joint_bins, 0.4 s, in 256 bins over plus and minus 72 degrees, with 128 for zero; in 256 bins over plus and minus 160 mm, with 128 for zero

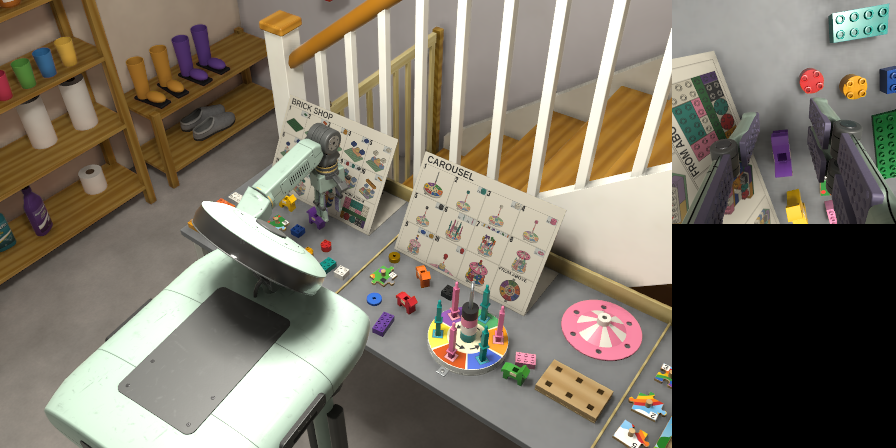R joints -68 103 83 74 79 101 103, 739 303 123, -1 -1 -100, -94 34 0, 42. Torso joints 572. Base. Camera -459 -636 1448, 59 45 -67, 56 -82 -6

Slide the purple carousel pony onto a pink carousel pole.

139 124 134 95 134 126 141 89 128 128 128 128
